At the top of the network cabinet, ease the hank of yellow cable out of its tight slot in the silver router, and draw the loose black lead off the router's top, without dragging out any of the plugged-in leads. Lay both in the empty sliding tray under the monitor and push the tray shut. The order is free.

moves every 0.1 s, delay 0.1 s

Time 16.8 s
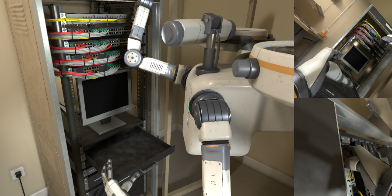C522 R474501551421500561548562562000t533578595i528611621m505540564r490538559l478538554e485547481 L476639407517491598592537488096t515512623i521394624m504394625r487393622l472396602e543622339

R499499498501497500500
R499499498501497500500i503496502
R499499498501497499500i502495502
R499499498500497499500
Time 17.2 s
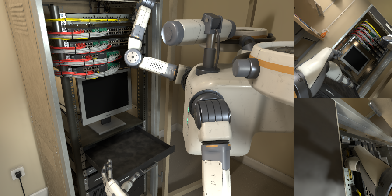C522 R474501551418500557545562564000t533578595i529613620m505540564r490538559l478538554e485547481 L476639407517491598592537488096t515512623i521394624m504394625r487393622l472396602e543622339

R499499498500496500500i502493502
R499499497501496500500
R499499497501497499500
R499499497501497499500i501493503
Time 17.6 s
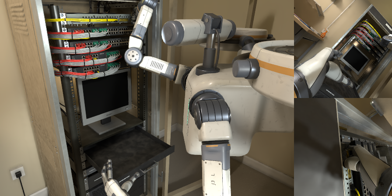C522 R474501550416500554542562566000t533578595i529611620m505540564r490538559l478538554e485546480 L476639407517491598592537488096t515512623i521394624m504394625r487393622l472396602e543622340

R499499497501497499500
R498499497501497499500
R498499497501496499500
R498499497i500491503
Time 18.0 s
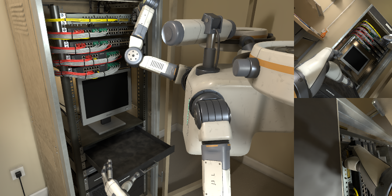C522 R474501549414500550539562568000t533578595i530612620m505540564r490538559l478538554e485545480 L476639407517491598592537488096t515512623i521394624m504394625r487393622l472396602e543622339

R498498496500498499500
R497498495
R498499495501500499500i500491503
R498499495501502500500
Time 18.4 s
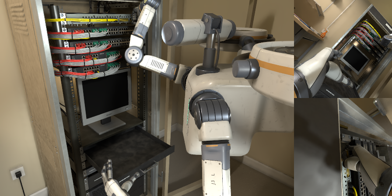C522 R473501548413500548538562569000t533578595i529611621m505540564r490538559l478538554e485545480 L476639407517491598592537488096t515512623i521394624m504394625r487393622l472396602e543622339

R497499495501503500500
R497499494501503499500i499490504
R497499494500503499500
R497499495500503499500
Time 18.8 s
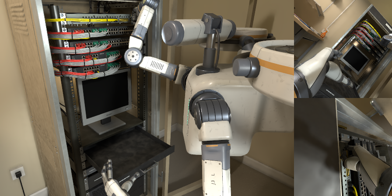C522 R473501547415500552541561567000t533578595i530611621m505540564r490538559l478538554e484546479 L476639407517491598592537488096t515512623i521394624m504394625r487393622l472396602e543622339

R497499495500502499500i499491503
R498499495500502500500i499492502
R499499495501503500500
R499499495501503500500i499492502
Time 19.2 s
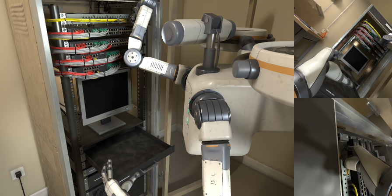C522 R473501546417500556544562565000t533578595i529609622m505540564r490538559l478538554e484547478 L476639407517491598592537488096t515512623i521394624m504394625r487393622l472396602e543622340

R500499495500503500500
R501499495500503499500i500494502
R502500496500503499500
R502500497501503500500i501496501
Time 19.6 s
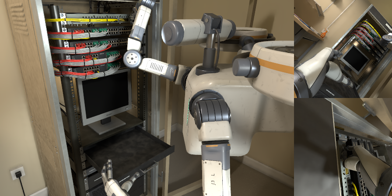C522 R473501544419500559547562564000t533578595i528607622m505540564r490538559l478538554e484548477 L476639407517491598592536488096t515512623i521394624m504394625r487393622l472396602e543622340

R505499500501503500500
R507499504500503500500i501498501
R508500508500503500500i501499500
R508501509500503500500
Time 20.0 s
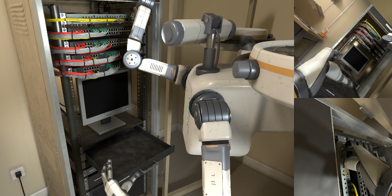C522 R476500546422500563549561562000t533578595i528604623m505540564r490538559l478538554e484548478 L476639407517491598592537488096t515512623i521394624m504394625r487393622l472396602e543622340

R505501506i501501500
Ri501503499
Ri500503499
Ri500503499
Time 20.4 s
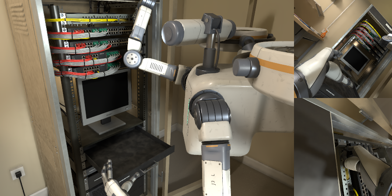C522 R478501547423500564550561561000t533578595i529606622m505540564r490538559l478538554e484548479 L476639407517491598592537488096t515512623i521394624m504394625r487393622l472396602e543622340

Ri500504499
R497500503
R495500506
R494500507
R494499507
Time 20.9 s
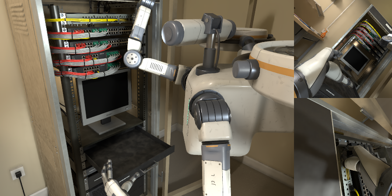C522 R476501549423500564550561561000t533578595i529610621m505540564r490538559l478538554e484548480 L476639407517491598592537488096t515512623i521394624m504394625r487393622l472396602e543622340

R494499507
R495500507i500499500
R496500505500499500500
R498499502500497499500i501498500
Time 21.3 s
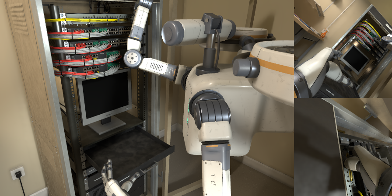C522 R474501552423500564550562560000t533578595i528611621m505540564r490538559l478538554e484548481 L476639407517491598592537488096t515512623i521394624m504394625r487393622l472396602e543622339

R500499500501497499500
R500499499501497500500i502498501
R500499499500497500500i502497501
R500499499500496500500i503497502
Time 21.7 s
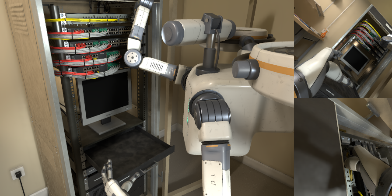C522 R474501551421500561548562562000t533578595i528611620m505540564r490538559l478538554e485547481 L476639407517491598592537488096t515512623i521394624m504394625r487393622l472396602e543622339

R500500498501496499500
R500499498501497499500
R499499498501497500500
R499499498501497500500
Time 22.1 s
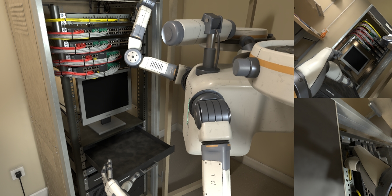C522 R474501551418500557545562564000t533578595i528612621m505540564r490538559l478538554e485546480 L476639407517491598592537488096t515512623i521394624m504394625r487393622l472396602e543622339

R500499498500497499500
R500499499500496499500i503495501
R500499499501496499500
R500499498501497499500i502494502
